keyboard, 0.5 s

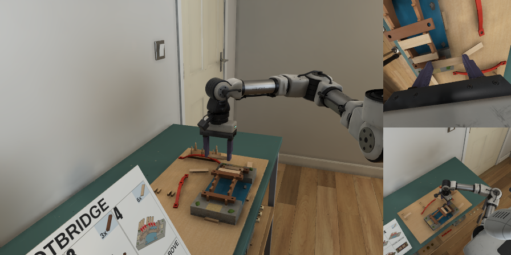R 77 430 887, 0 100 0, -91 0 41, 67. Base. Camera 529, -1 35 94, 100 3 0

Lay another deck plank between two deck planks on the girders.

> d33 r2 s46 q1 x6
